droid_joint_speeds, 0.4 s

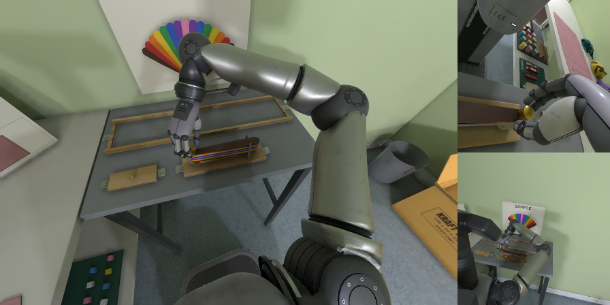R joints 114 38 86 92 -34 -93 -77, 393 -30 78, 0 0 -100, -73 68 0, 23, tips 13 22 104, 20 57 105, 5 58 106, -8 33 56. Torso joints 524. Base. Camera 121 -27 389, 58 -21 -79, -34 -94 0

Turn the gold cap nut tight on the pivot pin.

[0.05, -0.33, -0.10, -0.26, 0.01, -0.51, -0.88, 0.82, 0.000, 0.009, 0.000, 0.000, -0.012, 0.000, 0.000, -0.015, -0.002, 0.000, 0.000, 0.000, 0.000, 0.000, 0.000, 0.000]
